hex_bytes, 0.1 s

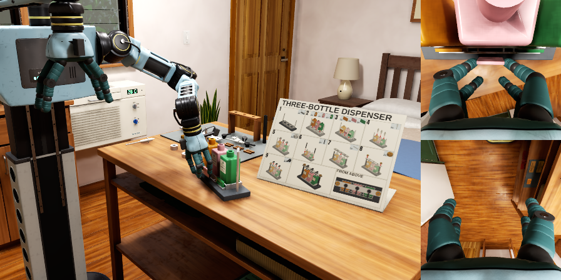R -276 165 778, 0 100 0, 74 0 67, 112, tips 19 -66 131, 19 66 131, -19 66 131, -19 -66 131. L -28 490 1193, 19 98 5, 41 -3 -91, 41, tips 19 28 131, 19 -29 131, -19 -22 131, -19 23 131. Base. Camera 548, 0 31 95, 100 -1 0

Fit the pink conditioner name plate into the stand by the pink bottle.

80080080080080080000080080080080080080080080080080080080082280C8057F27D97FDC56800800800800800800800800800800800800800800800
